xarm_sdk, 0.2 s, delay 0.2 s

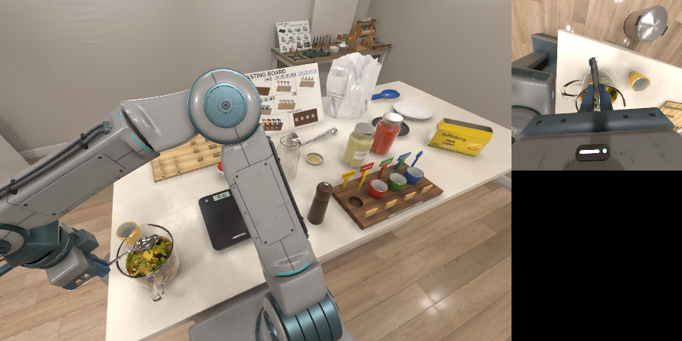R 312 344 162, 10 -15 -98, 93 35 4, 9. Base. Head -24 44. Camera -1 117 641, 66 -29 -69, -41 -91 0
arm.set_servo_cartesian([311.9, 344.3, 161.9, 177.8, 9.8, 110.4])
arm.set_gripper_position(70)
base.move(0.0, 0.0, 0.0)
head.move(-24.0, 44.0)

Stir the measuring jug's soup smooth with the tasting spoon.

arm.set_servo_cartesian([316.8, 339.0, 169.5, 177.5, -4.7, 109.9])
arm.set_gripper_position(0)
